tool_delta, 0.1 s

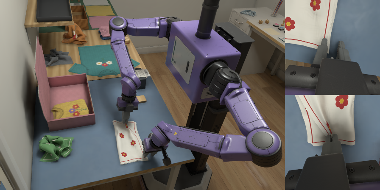R -24 863 824, -9 98 -18, -95 -14 -29, 3. L 92 873 641, -17 95 26, 95 9 29, 25. Base. Camera 896, 5 64 76, 100 -7 0

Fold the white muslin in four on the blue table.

R501500489491500499497 L500500500 B500500500
